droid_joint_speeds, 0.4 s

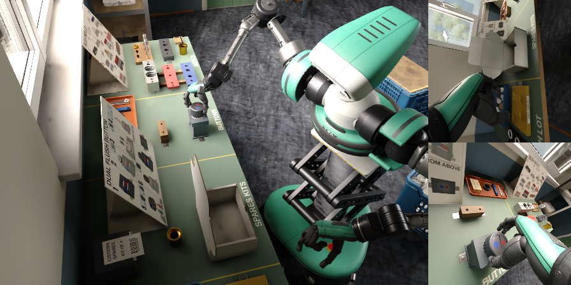R joints 31 121 -17 131 75 -77 107, 433 -441 128, 0 1 -100, 39 -92 -1, 65, tips 15 7 125, 24 87 126, 6 87 126, -10 41 63, -21 39 57. L joints 108 95 -82 124 104 -42 -56, 534 297 178, 58 9 -81, -32 94 -13, 34, tips 15 -13 125, 15 -81 126, 6 -43 74, -10 -40 66, -21 -39 60. Torso joints 115. Base. Camera 1009 542 1047, -40 -59 -70, -83 55 0

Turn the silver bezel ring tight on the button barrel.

[0.73, 0.30, -0.94, -0.01, 0.38, 1.41, -2.19, 0.33, 0.000, 0.000, 0.000, 0.000, 0.000, 0.000, 0.000, 0.000, 0.000, 0.000, -0.001, 0.005, -0.001, -0.001, 0.003, 0.00, -0.01, 0.00, 0.00, -0.01, 0.00, 0.01, 0.65, 0.000, 0.000, 0.000, 0.000, 0.000, 0.000, 0.000, 0.000, 0.000, 0.000, 0.000, 0.000, 0.000, 0.000, 0.000, 0.001, 0.000, 0.000, 0.000]
